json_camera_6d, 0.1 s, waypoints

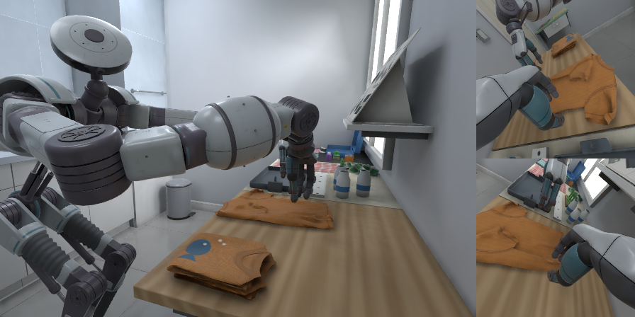R 176 102 784, -4 99 16, 56 -11 82, 32, tips 22 32 153, 30 84 154, 6 85 155. L 182 51 1038, -2 99 13, 14 -13 98, 46, tips 21 -25 153, 30 -91 155, 6 -91 154. Base. Camera 358, 1 -98 -19
{"right": {"position": [0.176, 0.102, 0.784], "rotation": [-0.825, -0.125, 0.551, 0.563, -0.106, 0.820], "gripper": 0.032, "thumb": [0.022, 0.032, 0.153], "index": [0.030, 0.084, 0.154], "middle": [0.006, 0.085, 0.155]}, "left": {"position": [0.182, 0.051, 1.038], "rotation": [-0.990, -0.036, 0.135, 0.138, -0.130, 0.982], "gripper": 0.046, "thumb": [0.021, -0.025, 0.153], "index": [0.030, -0.091, 0.155], "middle": [0.006, -0.091, 0.154]}, "base": [0.000, 0.000, 0.000]}

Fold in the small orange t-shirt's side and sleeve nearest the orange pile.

{"right": {"position": [0.218, 0.125, 0.786], "rotation": [-0.824, -0.117, 0.555, 0.567, -0.155, 0.809], "gripper": 0.033, "thumb": [0.022, 0.031, 0.154], "index": [0.030, 0.084, 0.154], "middle": [0.006, 0.084, 0.155]}, "left": {"position": [0.163, 0.051, 1.047], "rotation": [-0.986, -0.046, 0.163, 0.168, -0.137, 0.976], "gripper": 0.046, "thumb": [0.021, -0.024, 0.153], "index": [0.030, -0.090, 0.154], "middle": [0.006, -0.091, 0.154]}, "base": [0.001, 0.000, 0.000]}
